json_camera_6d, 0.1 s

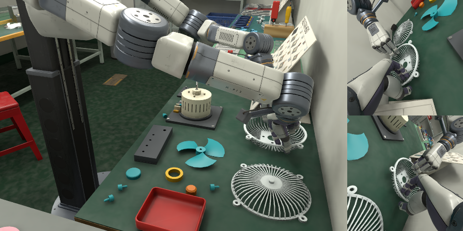R 287 77 745, 34 83 44, 0 -47 88, 24, tips 15 27 124, 24 66 125, 6 66 125, -10 40 66, -21 39 59. L 288 -2 890, 20 86 47, 1 -48 88, 24, tips 15 -27 124, 23 -66 126, 6 -67 125, -10 -40 66, -21 -39 59. Base. Camera 459, 0 -88 -48
{"right": {"position": [0.287, 0.077, 0.745], "rotation": [-0.941, 0.296, 0.164, 0.005, -0.472, 0.881], "gripper": 0.024, "thumb": [0.015, 0.027, 0.124], "index": [0.024, 0.066, 0.125], "middle": [0.006, 0.066, 0.125], "ring": [-0.010, 0.040, 0.066], "little": [-0.021, 0.039, 0.059]}, "left": {"position": [0.288, -0.002, 0.890], "rotation": [-0.979, 0.174, 0.107, 0.010, -0.481, 0.876], "gripper": 0.024, "thumb": [0.015, -0.027, 0.124], "index": [0.023, -0.066, 0.126], "middle": [0.006, -0.067, 0.125], "ring": [-0.010, -0.040, 0.066], "little": [-0.021, -0.039, 0.059]}, "base": [0.000, 0.000, 0.000]}

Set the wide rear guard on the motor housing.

{"right": {"position": [0.287, 0.077, 0.745], "rotation": [-0.941, 0.297, 0.163, 0.004, -0.472, 0.882], "gripper": 0.018, "thumb": [0.015, 0.033, 0.124], "index": [0.024, 0.062, 0.125], "middle": [0.006, 0.061, 0.125], "ring": [-0.010, 0.040, 0.066], "little": [-0.021, 0.039, 0.060]}, "left": {"position": [0.288, -0.002, 0.890], "rotation": [-0.979, 0.174, 0.107, 0.010, -0.481, 0.877], "gripper": 0.018, "thumb": [0.015, -0.032, 0.124], "index": [0.023, -0.060, 0.126], "middle": [0.006, -0.062, 0.125], "ring": [-0.010, -0.040, 0.065], "little": [-0.021, -0.039, 0.059]}, "base": [0.000, 0.000, 0.000]}
